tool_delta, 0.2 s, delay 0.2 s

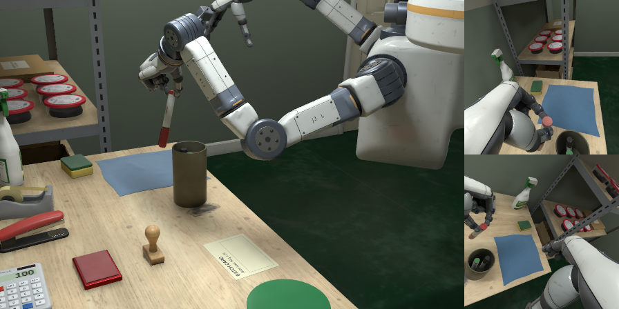R -11 225 1289, 0 100 0, -95 0 32, 96, tips 15 -12 123, 21 106 124, 4 106 125, -13 107 122, -28 104 102. L -138 322 1169, 18 89 42, 86 6 -51, 5, tips 16 -32 124, 16 -58 125, 7 -45 62, -10 -43 56, -22 -42 51. Camera 624, 1 38 93, 100 -2 0

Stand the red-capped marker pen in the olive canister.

R500500500 L557514529500526487495t501490497i501509497m500500500r500500500l500500500
